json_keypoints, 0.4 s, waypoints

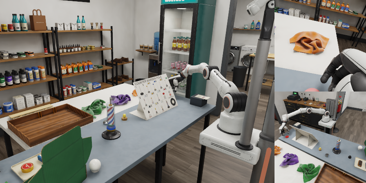R 785 -402 57, 8 37 -92, 98 -22 -1, 37, tips 22 26 165, 22 107 166, 9 62 106, -14 57 94, -30 55 84. Base. Camera -285 1297 714, 62 -72 -32, -75 -66 1
{"arm": {"points": [776.0, -446.5, 167.6, 757.8, -395.5, 56.9, 813.0, -407.9, 56.5], "thumb": [21.7, 26.4, 164.9], "index": [21.6, 106.9, 166.1], "middle": [9.2, 61.7, 106.0], "ring": [-13.6, 56.8, 94.1], "little": [-29.8, 55.4, 84.4]}, "base": [0.0, 0.0, 0.000]}

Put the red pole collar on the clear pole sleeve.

{"arm": {"points": [780.6, -434.8, 127.9, 762.7, -383.8, 17.1, 817.3, -396.1, 16.8], "thumb": [21.7, 26.1, 164.9], "middle": [9.2, 61.7, 106.1], "ring": [-13.7, 56.8, 94.3], "little": [-30.3, 55.1, 85.3]}, "base": [-0.1, 0.0, 0.000]}
